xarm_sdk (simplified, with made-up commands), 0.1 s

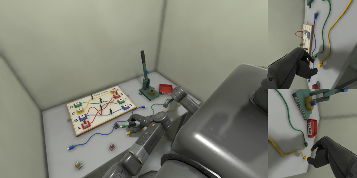R 294 -467 60, -30 -61 -73, 90 -43 0, 12, tips 15 28 125, 15 67 126, 7 43 74, -10 40 66, -22 39 59. L 354 -40 44, 27 63 -73, -92 39 0, 12, tips 15 -28 125, 15 -65 125, 6 -44 74, -10 -40 66, -21 -39 60. Base. Camera 45 233 674, 56 -53 -63, -68 -73 1
right.set_servo_cartesian([294.5, -466.8, 59.6, -179.7, 43.0, 64.5])
right.set_gripper_position(108)
right.move_thumb(15.0, 27.8, 124.7)
right.move_index(15.4, 66.7, 125.6)
right.move_middle(6.5, 43.3, 74.1)
right.move_ring(-9.8, 40.0, 65.9)
right.move_little(-21.6, 39.1, 59.4)
left.set_servo_cartesian([353.7, -40.0, 43.8, -179.8, 43.1, -113.0])
left.set_gripper_position(103)
left.move_thumb(15.0, -27.9, 124.6)
left.move_index(15.2, -65.2, 125.2)
left.move_middle(6.2, -43.8, 74.1)
left.move_ring(-10.1, -40.3, 66.0)
left.move_little(-21.4, -39.1, 59.5)
base.move(0.0, 0.0, 0.0)

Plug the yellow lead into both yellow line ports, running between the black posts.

right.set_servo_cartesian([288.7, -478.8, 54.7, -179.7, 42.9, 65.5])
right.set_gripper_position(106)
right.move_thumb(14.9, 27.8, 124.7)
right.move_index(15.3, 66.4, 125.6)
right.move_middle(6.5, 43.3, 74.3)
right.move_ring(-9.8, 40.1, 65.7)
right.move_little(-21.4, 39.1, 59.5)
left.set_servo_cartesian([353.5, -39.8, 43.4, -179.8, 43.1, -113.0])
left.set_gripper_position(104)
left.move_thumb(15.1, -27.8, 124.7)
left.move_index(15.5, -66.0, 125.8)
left.move_middle(6.1, -43.7, 74.1)
left.move_little(-21.0, -39.2, 59.6)
base.move(0.1, 0.0, 0.0)
